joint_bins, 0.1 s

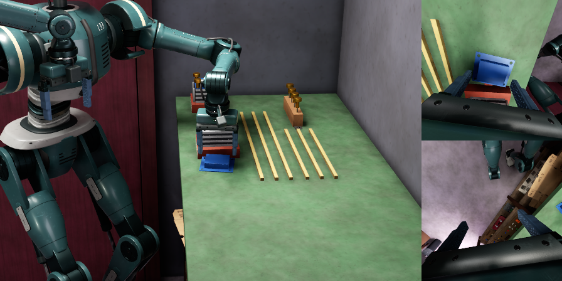R joints -20 133 42 134 -50 72 -118, 291 -198 1051, 0 0 -100, 0 100 0, 110. L joints 70 43 -77 103 -105 98 3, 439 197 852, -6 9 -99, -82 -57 0, 86. Torso joints 358. Base. Camera 1562 -1133 1623, -60 70 -39, 76 65 0

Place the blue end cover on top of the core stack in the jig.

128 128 128 128 128 128 128 255 127 128 127 127 127 127 128 199 128 128 128 128
